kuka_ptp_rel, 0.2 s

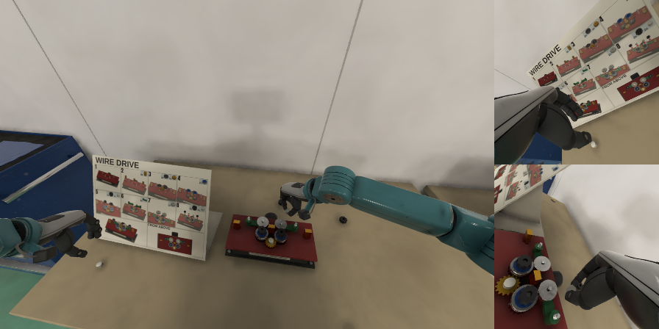R joints 58 52 -66 116 45 -64 40, 481 -183 129, 0 1 -100, 92 38 1, 4, tips 15 34 124, 15 60 126, 7 45 63. L joints 68 89 -79 129 51 -54 54, 408 371 165, 0 1 -100, -100 0 0, 33, tips 16 -23 125, 24 -70 126, 7 -70 126. Torso joints 379. Base. Camera 131 -9 599, 79 -9 -61, -11 -99 0

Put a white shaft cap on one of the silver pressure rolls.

R: PTP_REL {A1 -0.85, A2 -0.95, A3 -0.88, A4 2.50, A5 -2.00, A6 -0.75, A7 1.31}
R: GRIP(0.0)
L: PTP_REL {A1 -0.01, A2 -0.06, A3 0.00, A4 0.00, A5 -0.05, A6 -0.05, A7 0.05}
L: GRIP(32.4)
